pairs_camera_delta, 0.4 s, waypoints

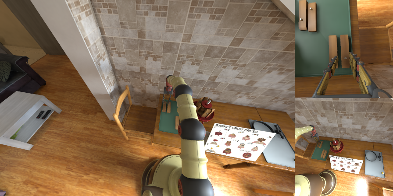R 210 40 1159, -6 81 59, -98 -16 12, 42. Base. Camera 1749, 0 -61 -79

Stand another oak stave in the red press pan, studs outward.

position x=-4 y=+23 z=+28 rotation rx=+0.4 ry=-0.7 rz=-0.2 | base forward=+0 left=+0 turn_left=+0.0
